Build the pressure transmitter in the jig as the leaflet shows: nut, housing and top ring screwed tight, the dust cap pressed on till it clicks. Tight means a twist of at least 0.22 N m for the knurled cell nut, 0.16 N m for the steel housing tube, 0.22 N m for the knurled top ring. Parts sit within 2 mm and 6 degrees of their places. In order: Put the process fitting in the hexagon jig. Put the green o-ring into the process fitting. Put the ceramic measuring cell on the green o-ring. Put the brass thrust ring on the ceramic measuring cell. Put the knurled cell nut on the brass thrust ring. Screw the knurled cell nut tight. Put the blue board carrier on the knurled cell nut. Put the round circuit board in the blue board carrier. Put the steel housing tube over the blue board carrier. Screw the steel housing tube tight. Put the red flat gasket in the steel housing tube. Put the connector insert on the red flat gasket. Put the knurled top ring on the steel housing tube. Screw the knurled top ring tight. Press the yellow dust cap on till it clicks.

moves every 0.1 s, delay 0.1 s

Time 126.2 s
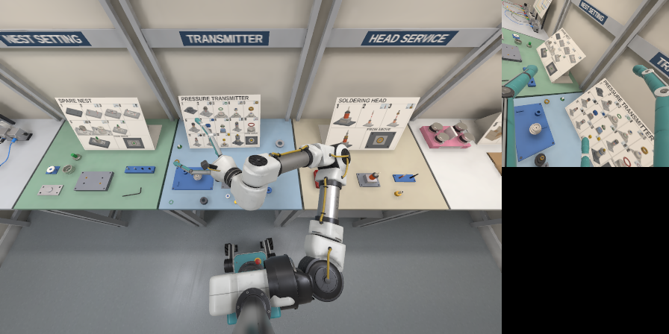C564 R448633341434529570571495570175t500404700i583548700m417548700e570639330

R499499499
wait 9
B500503500
B500509500
B500518500
B499528500
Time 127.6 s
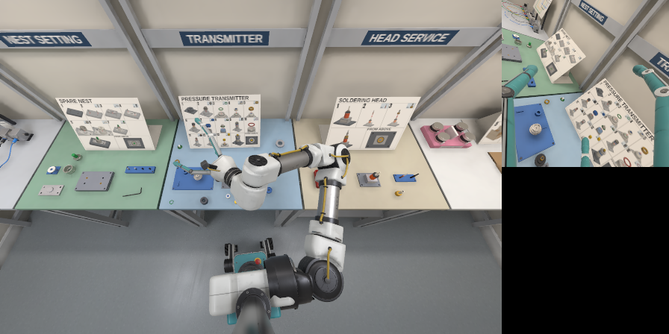C564 R447633341434529569571495570175t500404700i583548700m417548700e565639330

B499537500
B499544500
B499551499
B498556499
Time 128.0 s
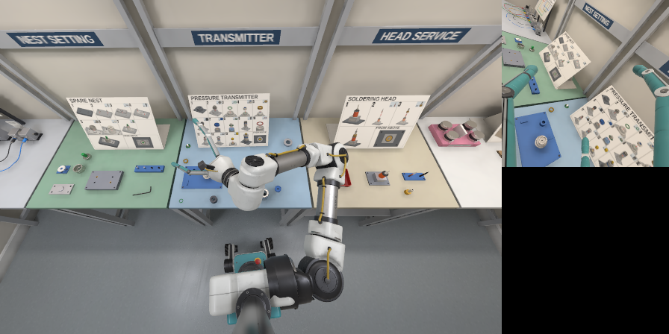C564 R445633341434529569571494570175t500404700i583548700m417548700e562639330

R499499498 B498560500
B498564500
B499567500
B499569500
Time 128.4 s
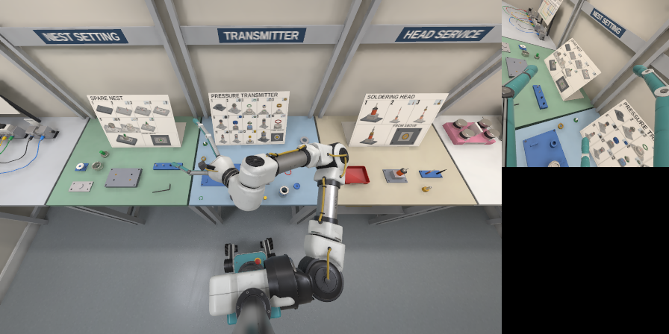C564 R446633341434529569571494570175t500404700i583548700m417548700e563639330

B498569500
B498567500
B498564500
B498561500
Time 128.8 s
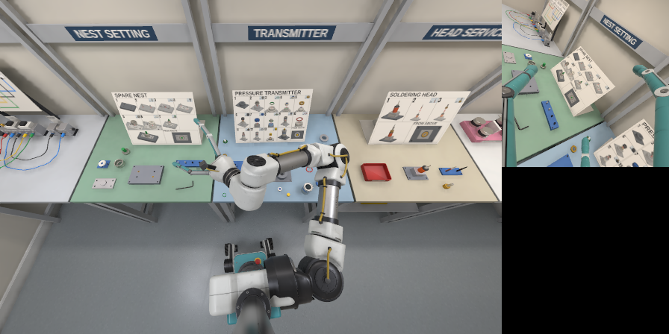C564 R447633341434529570571494570175t500404700i583548700m417548700e569639330

B499556500
B499550499
B499543499
B499536500
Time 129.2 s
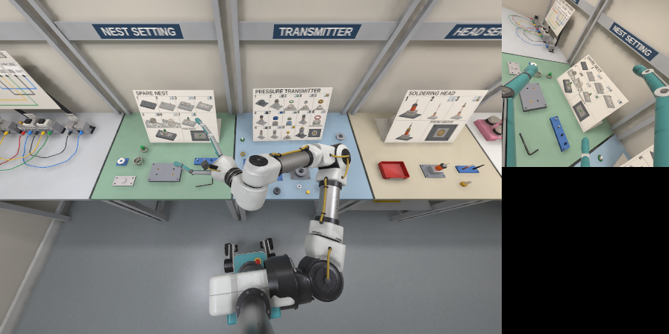C564 R449633341434529570571494570175t500404700i583548700m417548700e570639330

B499527500
B500518500
B500509500
hold
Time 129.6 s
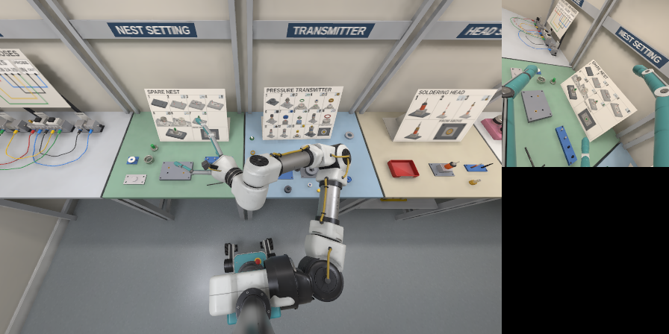C564 R450633341434529570571494570175t500404700i583548700m417548700e573639330

hold
hold
hold
hold
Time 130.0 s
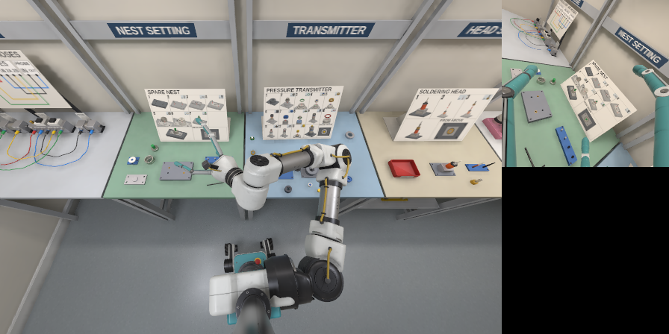C564 R449633341434529570571495570175t500404700i583548700m417548700e571639330

hold
hold
hold
hold
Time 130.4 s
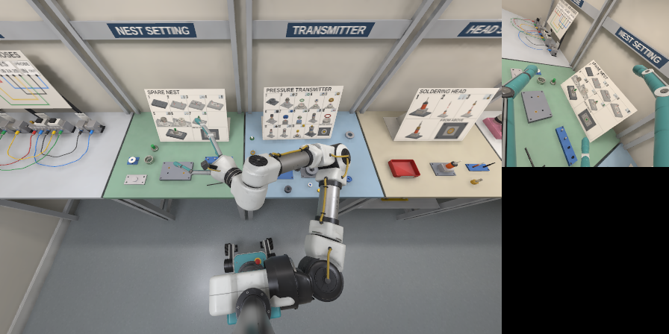C564 R448633341434529570571494570175t500404700i583548700m417548700e569639330

R509500501498500498500t500503500i497499500m503499500
R519502505496500496500t500509500i492496500m508496500
R533507509494500494500t500512500i490494500m510494500
R543513512491500492500t500511500i491494500m509494500
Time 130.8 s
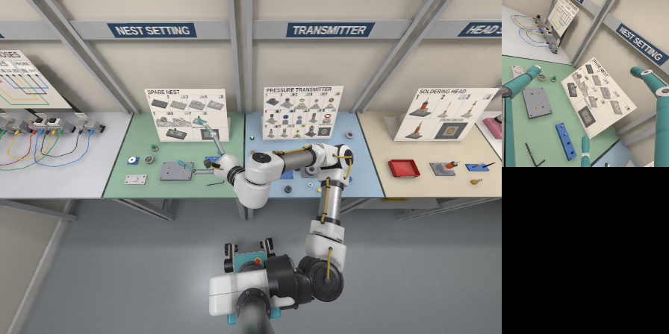C564 R454634342435534568571494570161t500413700i575544700m425544700e575640329

R547520513489500489500t500511500i491494500m509494500
R547523514487500488500t500511500i491495500m509495500
R545527513486500486500t500511500i490495500m509495500
R544529513485500485500t500511500i490495500m510495500
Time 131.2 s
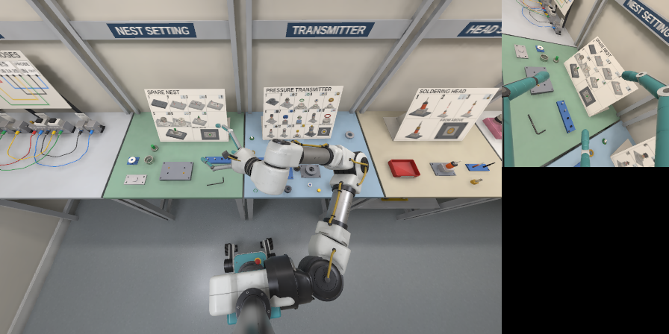C564 R469643347441550563571495571132t500428700i563536700m437536700e589644323

R543531513484500485500t500511500i490494500m510495500
R541532513483500484500t500511500i491494500m510494500
R540532513483500484500t500511500i490494500m510494500
R538533513483500484500t500511500i490494500m510494500
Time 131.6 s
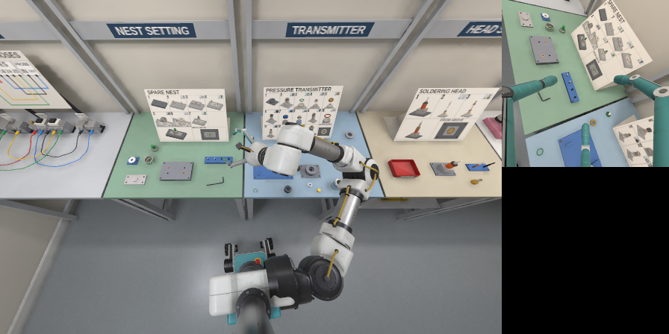C564 R482653350449568553570496572106t500441700i552530700m448530700e595646320

R538534513483500484500t500511500i490494500m510494500
R537535513483500484500t500512500i490494500m510494500
R537535513484501484500t500512500i490494500m510494500
R536536513484501484500t500512500i489494500m510494500
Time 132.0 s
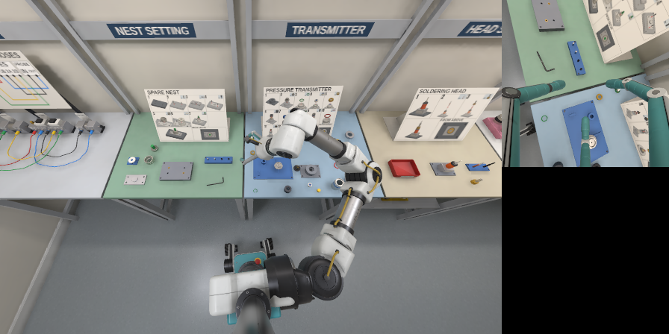C564 R497667354465586536569498572072t500459700i537521700m463522700e599648317

R536537513484500484500t500512500i489494500m511494500
R536539513484500484500t500512500i489494500m511494500e504501497
R537540513484500484500t500506500i495497500m505497500e506497496
R537540512485500485500t500504500i495497500m505497500e504497497
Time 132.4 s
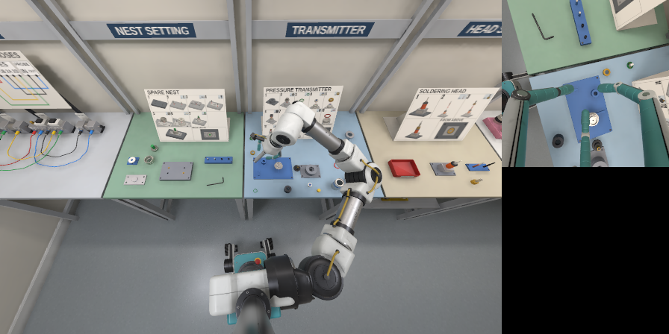C564 R511681358481596519569499573043t500473700i525514700m475515700e599649317

R537540512487500486500t500504499i495497499m505497499e507495495
R537540513488500487500t500509498i490494497m510494497e507498495
R537540512490500489500t500499500i499500500m501500500
R535539511492501491500t500497501i503502501
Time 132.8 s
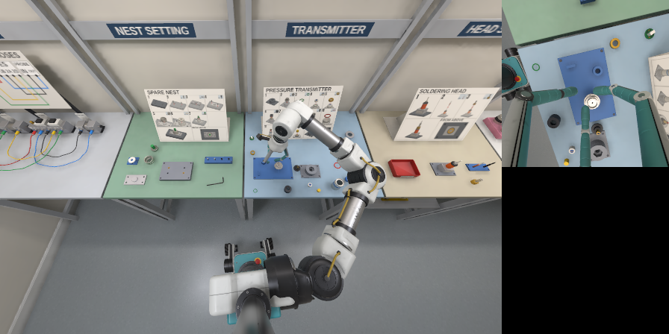C564 R524695361495600505569500573028t500479699i517510698m482510698e601648316

R529532509495501494500
R522523506497500497500t500499500
R513513502m499500500
hold
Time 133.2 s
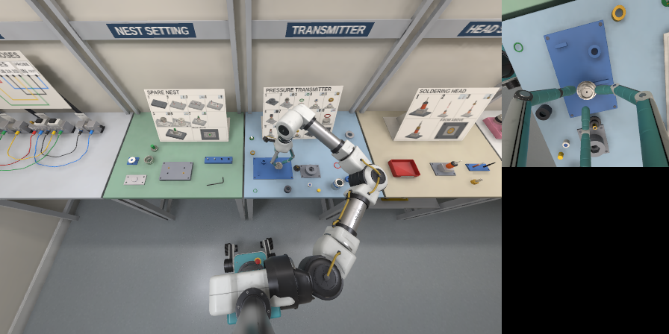C564 R532704363500600500569500573037t500475700i522513699m479513700e603651314

hold
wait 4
R498498499
R497497498
hold
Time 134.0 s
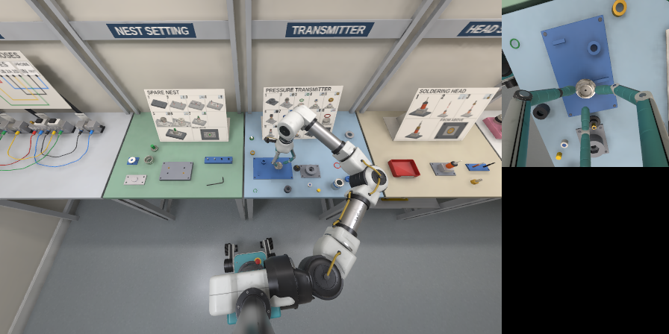C564 R533705363500600500569500573038t500475699i522513699m478513700e603652314

hold
hold
R501508500
R502517500
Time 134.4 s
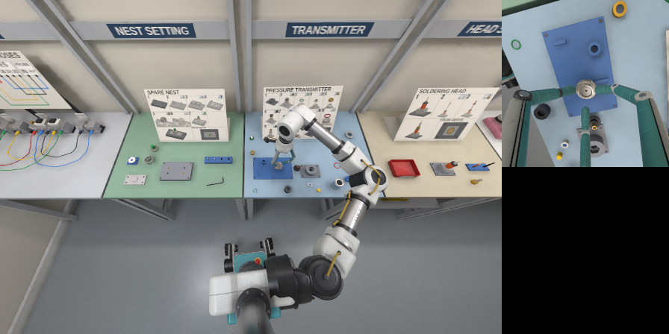C564 R533704363500600500569500573038t500475699i522513699m478513700e603652314

R503523500
R502521500
R501514499
hold
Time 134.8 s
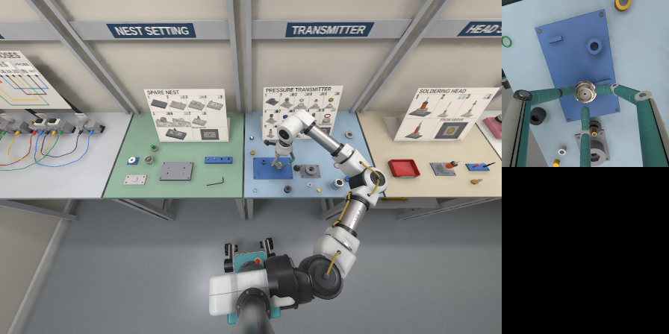C564 R534712364500600500569500573038t500475699i522513699m478513700e604655313

R499502499
hold
hold
hold
Rt500505500i496497500m504497500
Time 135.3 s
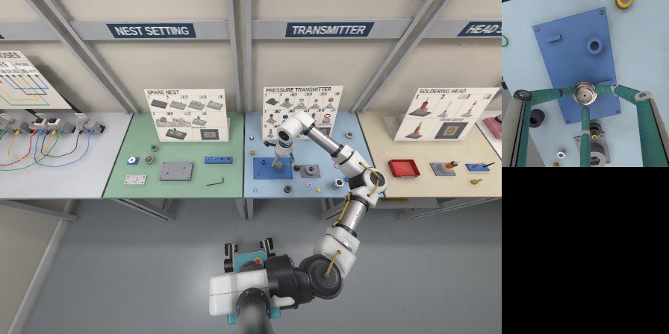C564 R534713364500600500569500573038t500475699i522513699m478513700e604655313

hold
Rt500505500i496497500m504497500
Rt500505500i496498500m505498500
Rt500501500i495498500m505498500
Rt500503499i496498499m504498499
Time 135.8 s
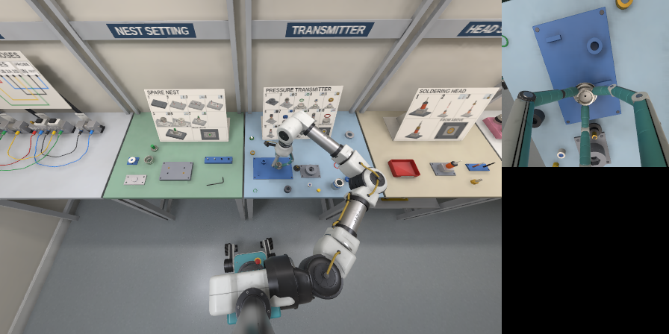C564 R534713364500600500569500573027t500480700i518510700m483510700e604655313

Rt500510496i487492495m513492495
Rt500518494i479487491m521488491
R501494498t500520493i475485489m524486489
R504484498t500518494
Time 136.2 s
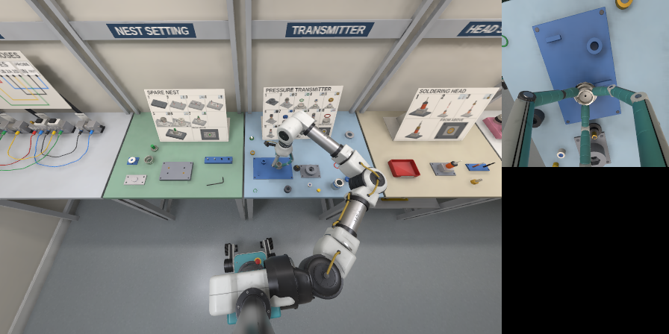C564 R534713364500600500569500573024t500482699i517510700m484509699e604655313

R517475497
R537470495501499500500
R558472493500498500500
R574478491500498500500
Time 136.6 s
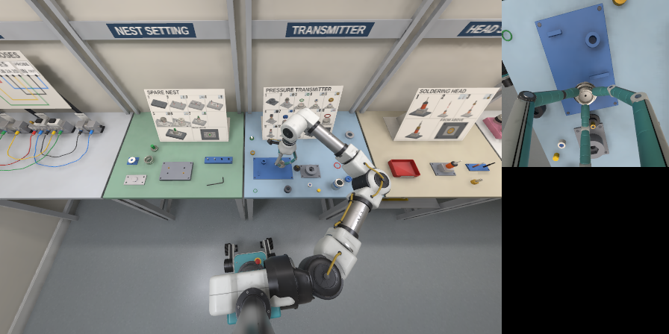C564 R541706363500600500568500573024t500482699i517510700m484509699e611652307

R581486491500498500500
R582495490500498500500
R572502491
R555507493
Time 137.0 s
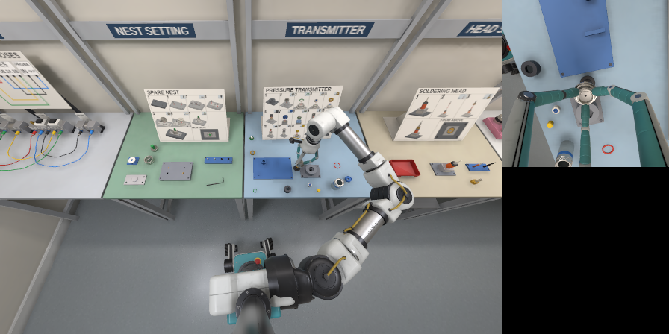C564 R567702360499600500566500575024t500482699i516510700m484509699e623652292

R535508495500499499500
R517505497
hold
hold
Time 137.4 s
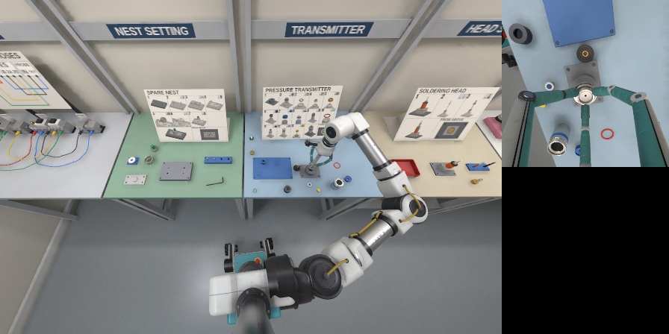C564 R578705359500600500566500575024t500482699i516510700m484509699e626652287

hold
hold
R498498497502502498500i476484489m523487490
R497499496503504498500
R497501497503504498500
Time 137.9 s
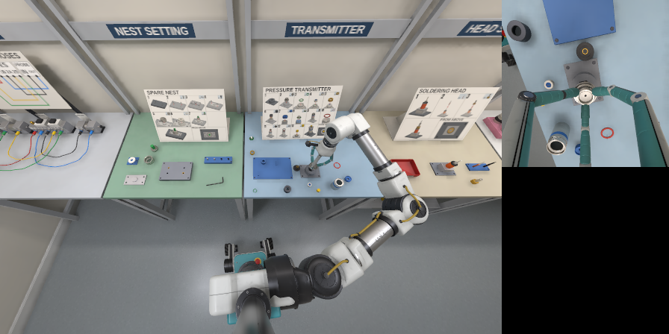C564 R578705359501600501566499575024t500482699i517510700m485509699e627652286

R498503498
R499505499
R499506498
R499506498
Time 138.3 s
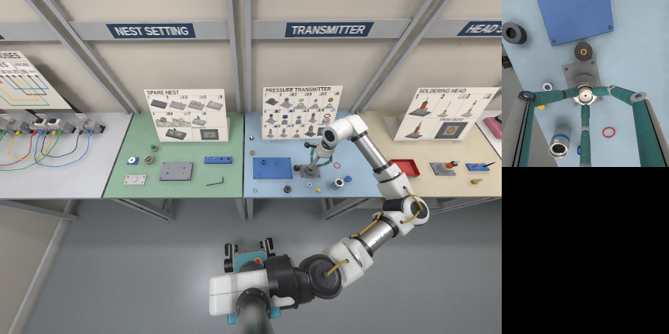C564 R578707359502600503569496573024t500482699i517509700m485509699e627652286

R499506498
R499506499
R499505499
R499505499
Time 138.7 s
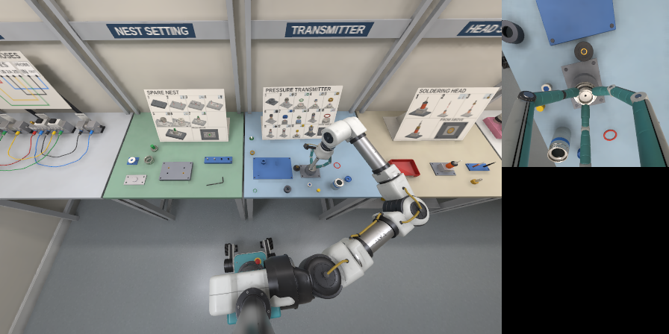C564 R578709359502600503569496573024t500482699i517509700m485509699e627653285

R499505499
R499506499
R499506499
R499504499
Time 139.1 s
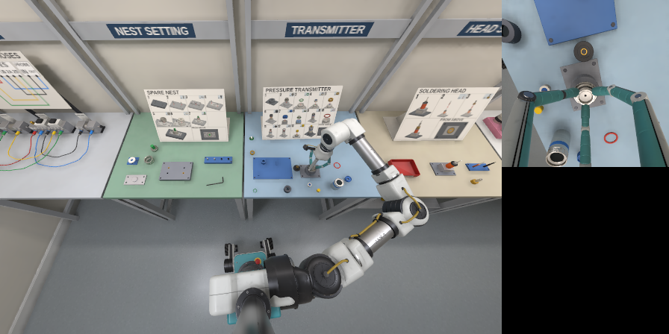C564 R578712359502600503569496573024t500482699i517509700m485509699e627654285

R499502499
R499498499
hold
hold
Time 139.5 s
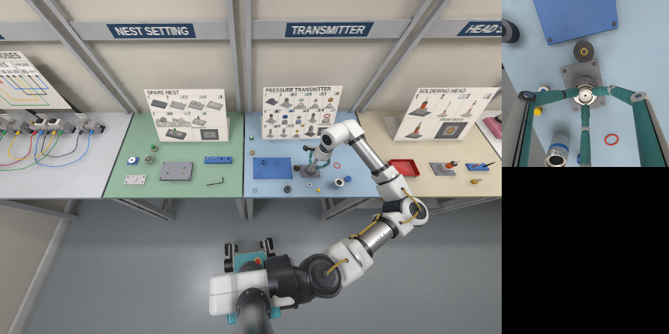C564 R578713359502600503569496573024t500482699i517509699m485509699e628654285

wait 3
Rt500514496i480487492m518489493
Rt500505499i492495498m507496498
Rt500499500i501500500m499500500
Ri501501500m499501500
Rt500499500i501501500m499501500
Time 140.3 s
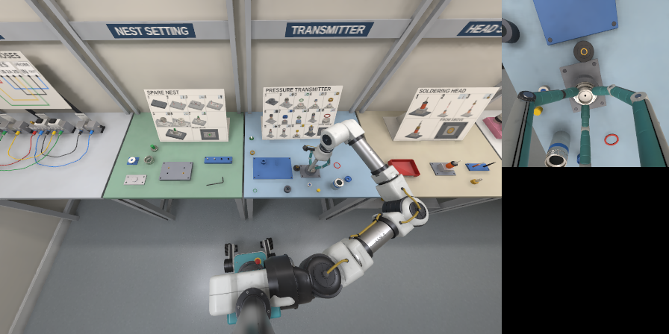C564 R578713359502600503569496573027t500480699i518510700m483509700e627654285

Rt500498500i502501500m499501500
Rt500498500i502501500m498501500
hold
Rt500499500i501501500m498501500
Rt500499500m498501500
Rt500499500
hold
R499498498
R498490498501500500500
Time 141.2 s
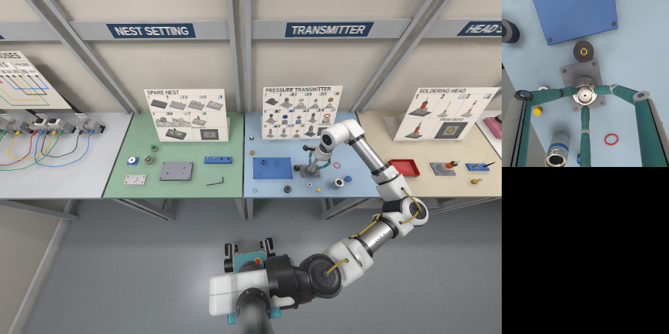C564 R578713359502600503569496573035t500476699i521512700m479512700e627654285

R496482497502500499500
R485477492507500498500
R472479486514499497500
R457485479522499497500
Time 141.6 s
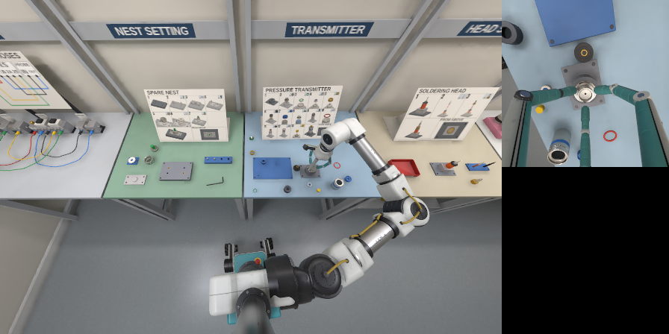C564 R576708358503600507569492572035t500476699i521512700m479512700e628653284

R445492473528499497500
R435499468531499500500
R428504466530499503500
R425507466522498507500
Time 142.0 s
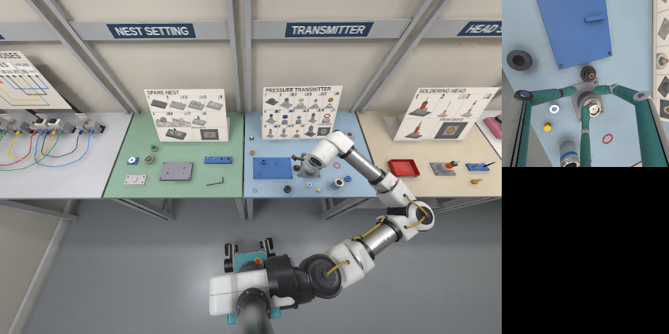C564 R559705352507593537567468567035t500476699i521512700m479512700e629653282

R424510468511497510500e483507529
R424511472497497510500e469507546
R425512474484498508500
R428512477474499505500
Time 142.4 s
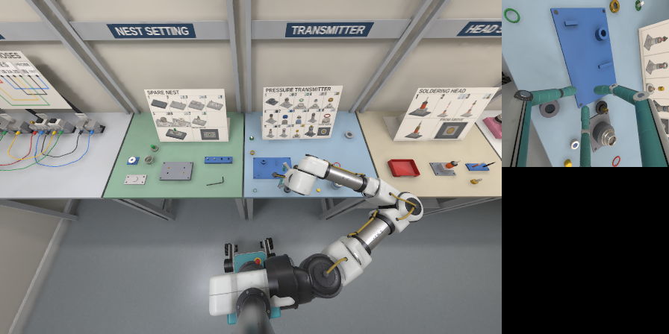C564 R534708344497588547569467565035t500476699i521512700m479512700e620655297

R432513480468499501500
R436513482468499497500
R440513483470500494500
R450512485479500495500
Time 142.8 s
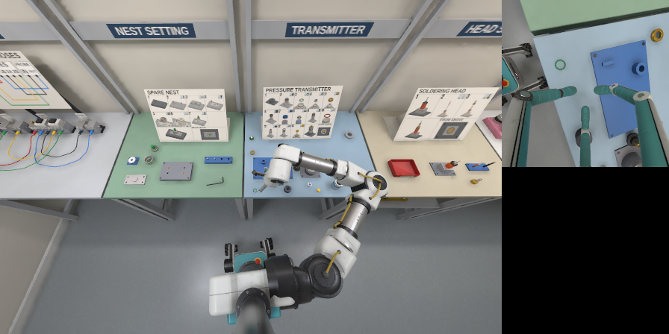C564 R512714335496599515569492572035t500476699i521512700m479512700e598659317

R463510488488500497500
R479506492495500499500
R490503495
hold
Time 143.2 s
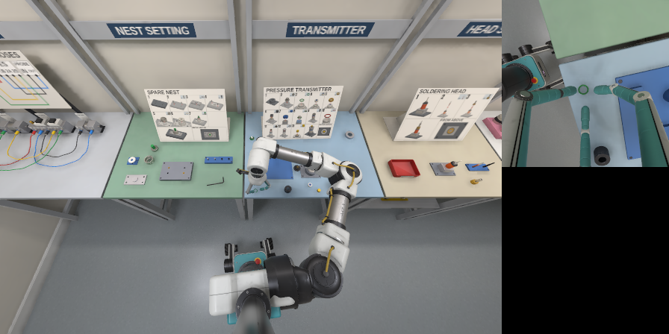C564 R502717331500600501569499573035t500476699i521512700m479512700e588662323

hold
hold
R500506499t500501501i497499500m502499500
R501512499t500504501i495497500m505497500
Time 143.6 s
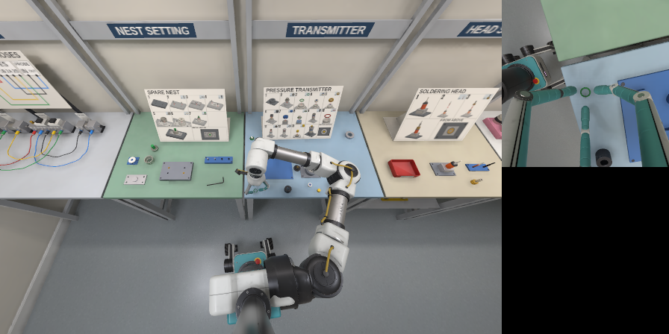C564 R501718330500600500569500573035t500476699i521512700m479512700e588662323

R501516499t500505500
R501514499t500504499i496497499m504498499
R500509499t500509497i490494496m510494497
Rt500501500i500500499m501500500
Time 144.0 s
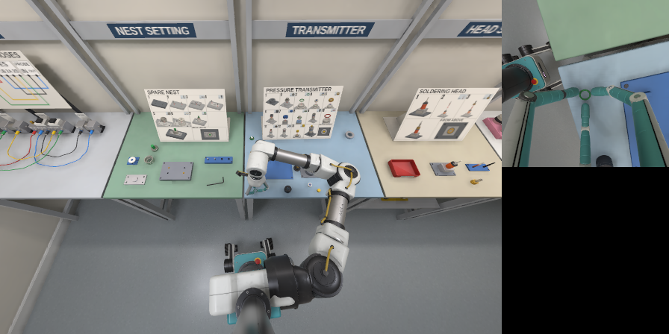C564 R502723331500600500569500573018t500483699i513507698m487508698e589665322

Ri503502501m498501501
Rm495503502
hold
Rm497501501
Rt500504500i496498500m503498500
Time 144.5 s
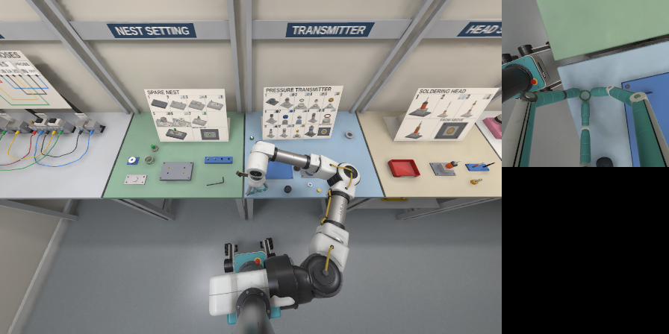C564 R502723331500600500569500573021t500483699i515508699m486508699e589665322

hold
Rt500505500m504498500
Rt500501500i499500500m501500500
Rt500502499i497498499m503498499
hold
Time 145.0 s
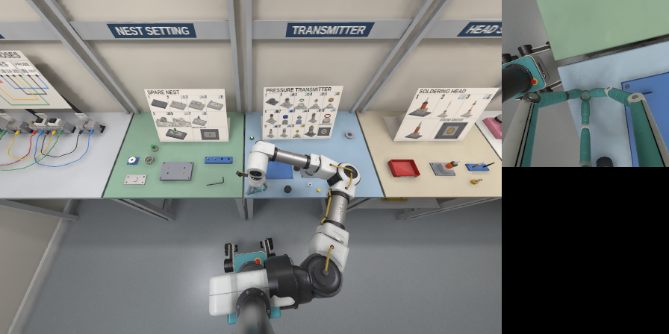C564 R502723331500600500569500573015t500486700i512507699m488507699e589665322

hold
Rt500501500
R499499499i498499500
hold
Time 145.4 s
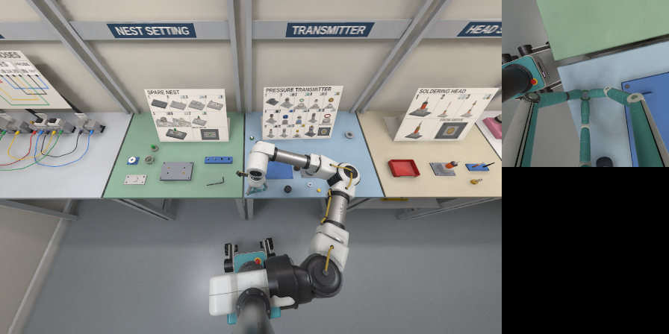C564 R502723331500600500569500573011t500488699i511506699m490506699e589665322

R499499499t500501500
R499499499m502499500
hold
R499499499
Ri498499499
R499498499
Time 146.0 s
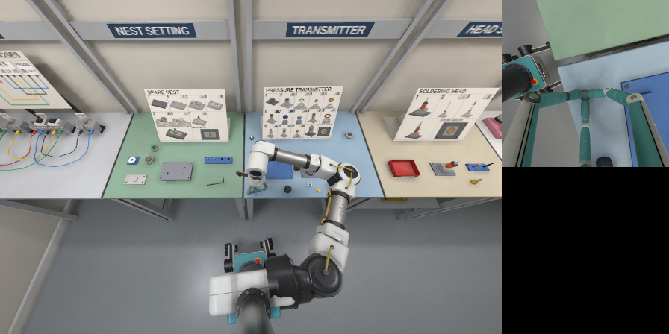C564 R501723331500600500569500573010t500489699i510506699m490505699e588665322

hold
Rt500501500m502499499
R499495499i498499500
R499490499
